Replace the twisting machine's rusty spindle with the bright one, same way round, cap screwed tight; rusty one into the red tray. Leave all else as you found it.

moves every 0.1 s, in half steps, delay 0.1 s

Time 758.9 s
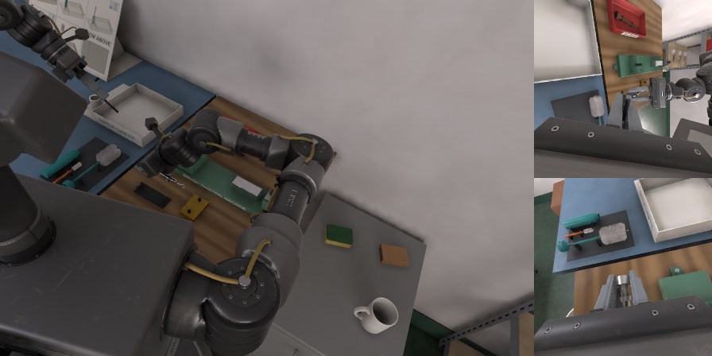C550 R445681404439573532547500588023e550629370 L416651428569571484548439437005e328600387

R574478588504500506500
R558494570502502504500
R545504553502502504500
R523512529
R512512512
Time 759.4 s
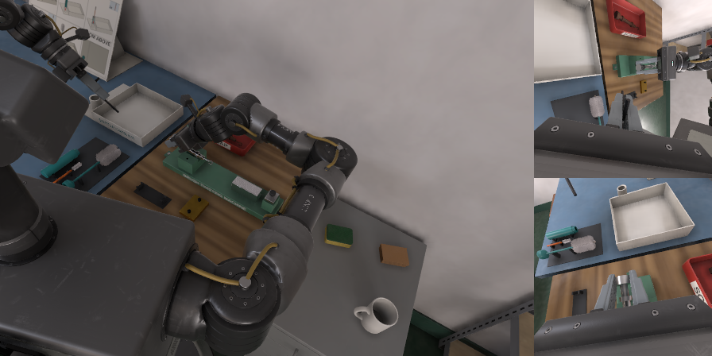C550 R460677421436569534547500588023e557630366 L416651428569571484548439437005e328600387

hold
hold
hold
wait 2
R498502500
R498506500500498498500
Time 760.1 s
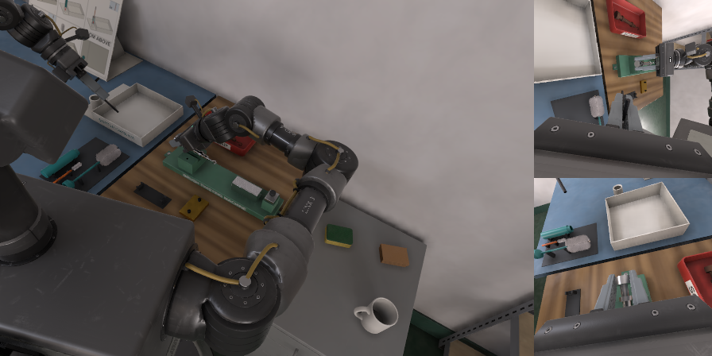C550 R460679422436569534547500588023e557630366 L416651428569571484548439437005e328600387

R498512500
R500512500
R500512498
R500510498
R498510498
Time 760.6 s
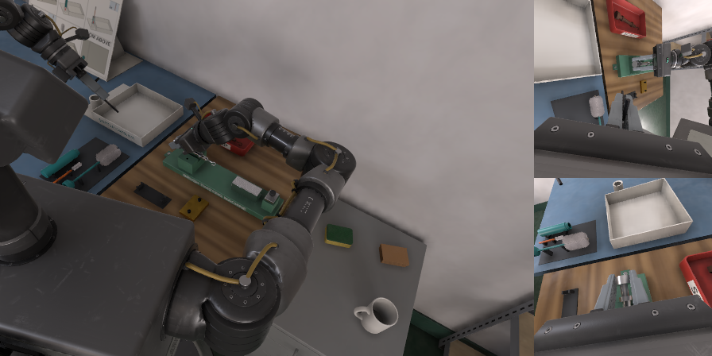C550 R460682422436570534547500589023e557632366 L416651428569571484548439437005e328600387

R498506500
R496504502
R498506502498500498500
R498510500498500496500
R498514498498500494500
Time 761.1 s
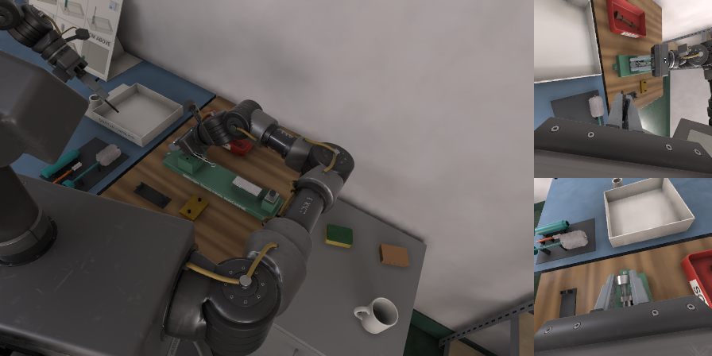C550 R460683422437571533547500588023e556632367 L416651428569571484548439437005e328600387

R500514498498500494500
R500514500496500494500
R502512500496500494500
R500510500
hold
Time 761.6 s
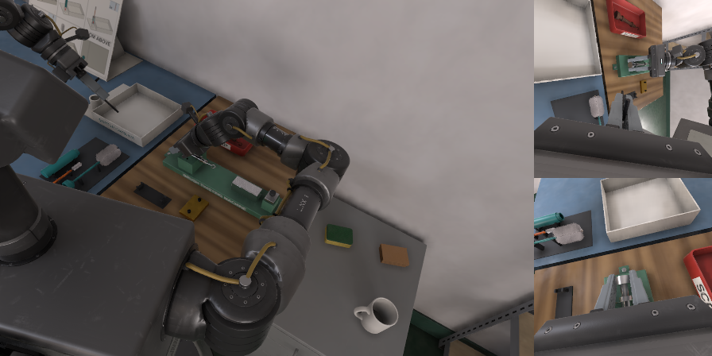C550 R460687422441574531546500589023e554632368 L416651428569571484548439437005e328600387

R500502498500500498500
hold
hold
R500500500500500500515
hold
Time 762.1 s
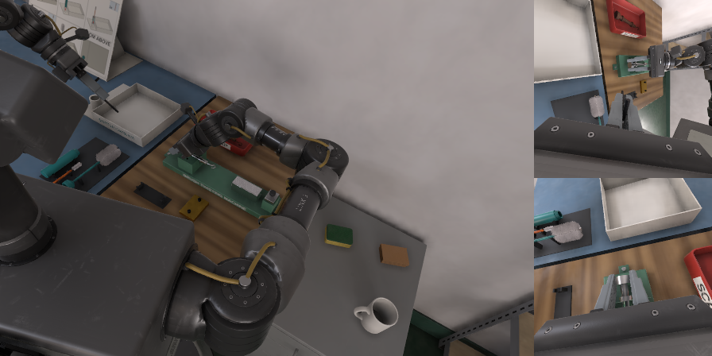C550 R460687422441575531546500589028e553632368 L416651428569571484548439437005e328600387

hold
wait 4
R500496500
R500488498500500500517
R504474494
R508460484500500502540
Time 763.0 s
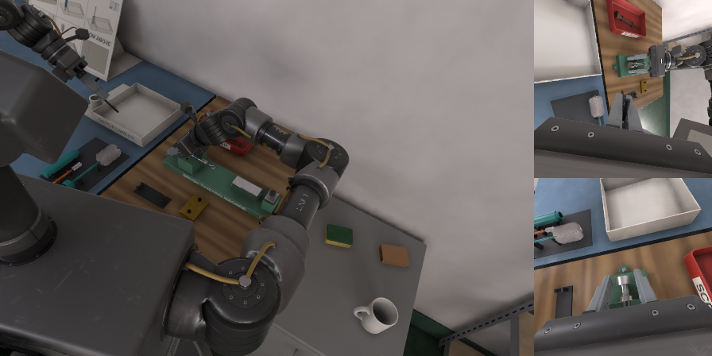C550 R460685422441575531547500589045e554631368 L416651428569571484548439437005e328600387

R517452464502500504540
R530454441502500504533
R544468415504500506500e575490454
R555482394504500508500
R559506380504500510500
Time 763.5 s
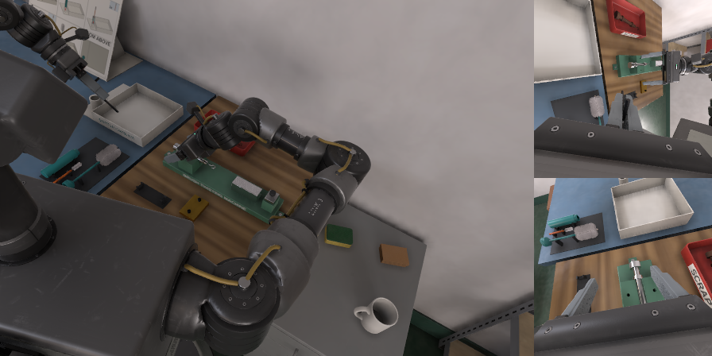C550 R467676407438571533547499588092e567627360 L415651428569571484548439437005e328600387

R560526376504500512500
R557544382504500510500
R551550391504500510500
R540544415
R528536441500500504500
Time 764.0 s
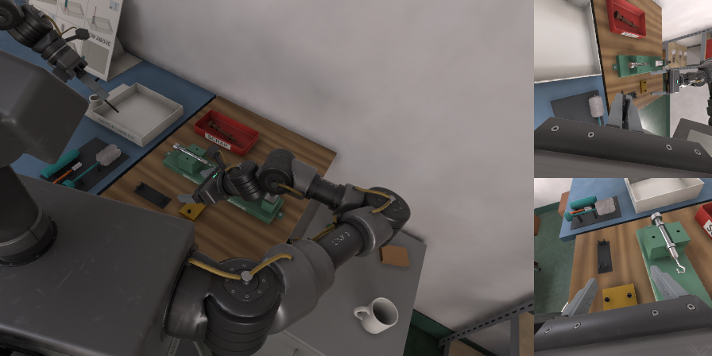C550 R480685380433565536548500588092e586639337 L416651428569571484548439437005e328600387

R515522466500500502500
R506512486500500502500
hold
hold
hold
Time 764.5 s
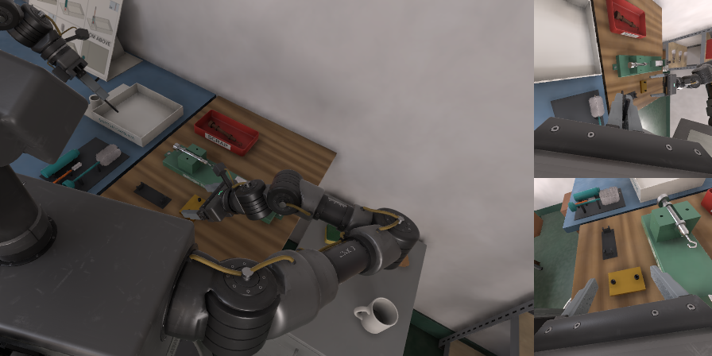C550 R482688376433564536547500588092e589642332 L416651428569571484548439437005e328600387

R496504502
R494512502
R490524504
R488534506
R488536506
R492534506
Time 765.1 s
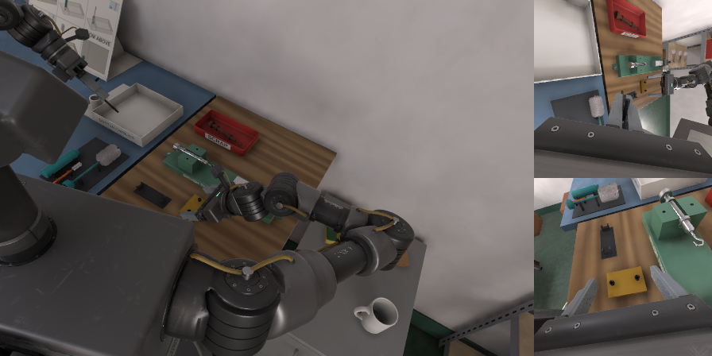C550 R480693377432564536547500588092e586647333 L416651428569571484548439437005e328600387

R496524502e496512498
R498516502
hold
hold
hold
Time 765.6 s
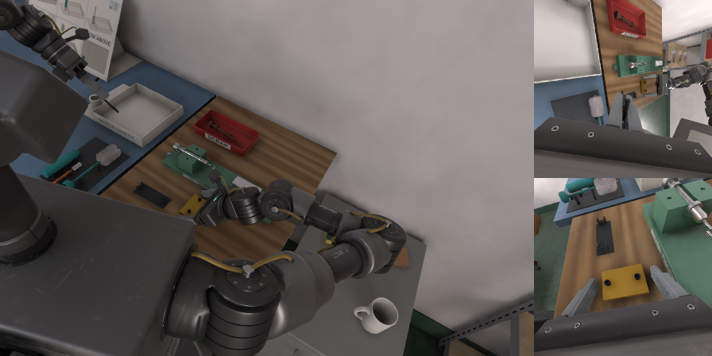C550 R479697378433564536547500588092e586649332 L416651428569571484548439437005e328600387

R500500500500500500460
R500500500500500500460
R500500498500500500460
R500498498500500500460
R500498500500500500490
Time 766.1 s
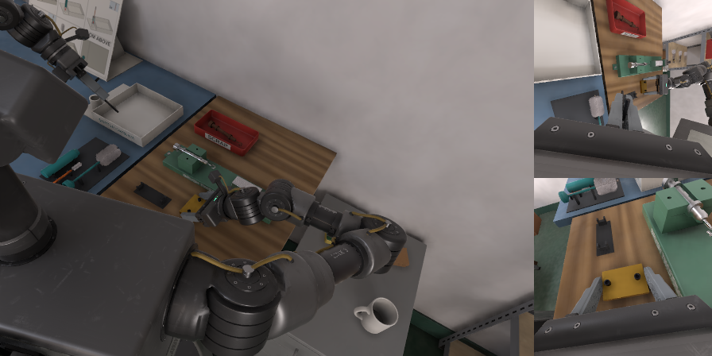C550 R479697378433564536548500588072e586649332 L416651428569571484548439437005e328600387

R500498500500500500490
R500498500500500500490
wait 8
R500490498
R500482500
R498464508
R495450520
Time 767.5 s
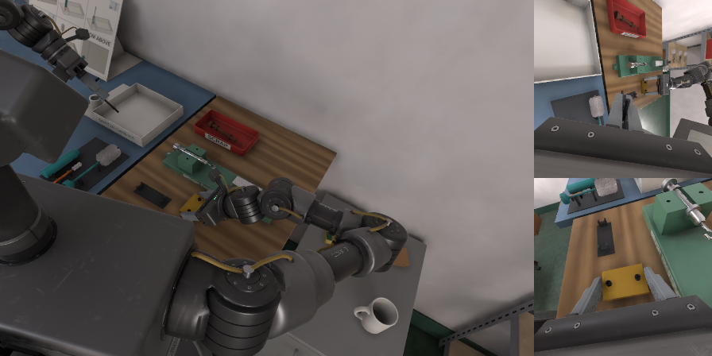C550 R479694378433564536548500588072e586647334 L416651428569571484548439437005e328600387

R493430540
R490418560
R486414584
R481424600
R479442609
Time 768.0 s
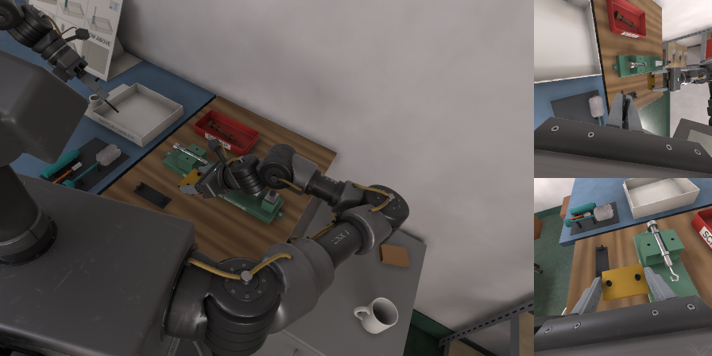C550 R477677393433565536547501588072e581634346 L416651428569571484548439437005e328600387

R481464608502500500500e456470553
R483488592e463484541
R488504576
R491516548
R495520528
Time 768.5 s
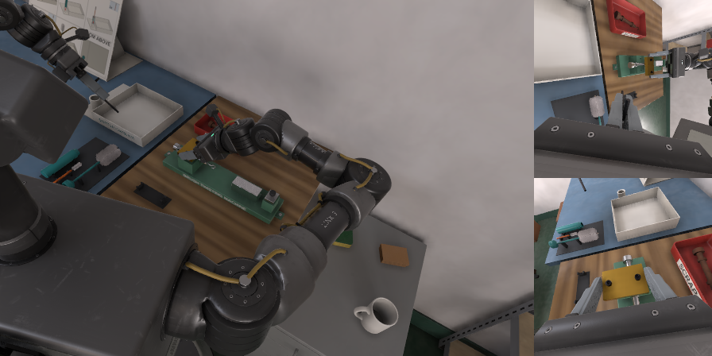C550 R473674414433565536547500588072e572630356 L416651428569571484548439437005e328600387

R498518510
R500510504
R502504500
hold
hold
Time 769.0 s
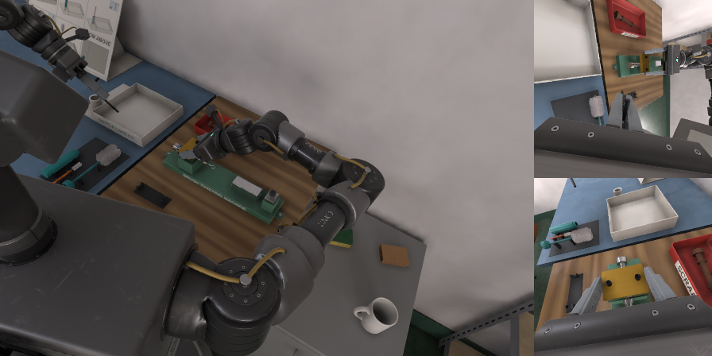C550 R473677415433564536547500588072e571632356 L416651428569571484548439437005e328600387

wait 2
R498500498
R498506498
R498508498
R500508500
R500506500
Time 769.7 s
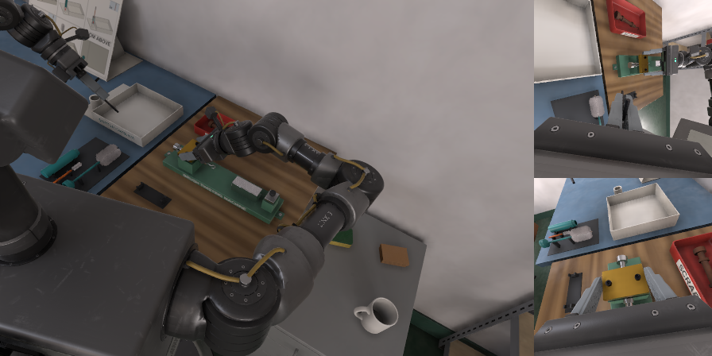C550 R472679415433564536547500588072e571633356 L416651428569571484548439437005e328600387

R500508498
R500506498
R500504498
hold
hold
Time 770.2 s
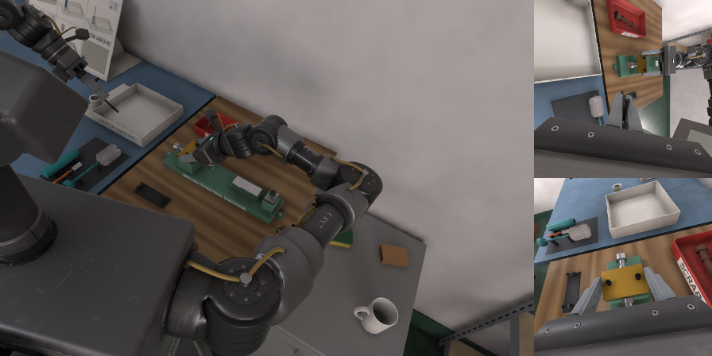C550 R472680415433564536547500588072e571635356 L416651428569571484548439437005e328600387

hold
hold
R500500500
hold
hold
R500502500500500500521
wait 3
R500500498
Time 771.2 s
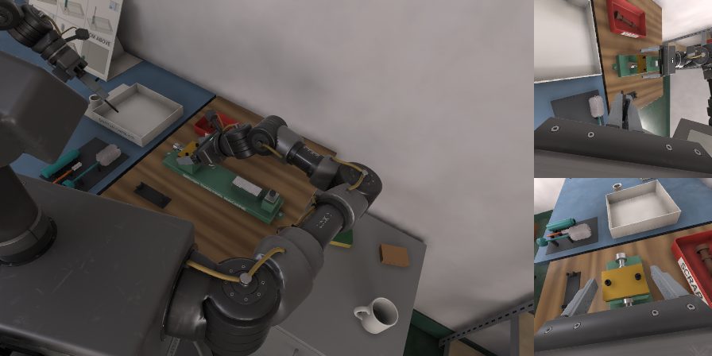C550 R472681415432564536547500588093e571635356 L416651428569571484548439437005e328600387

hold
R500496498
R500488500
R504478498 L506500498500500502500
R512466494 L516502494502500506500
R528462485 L536504489504500512500
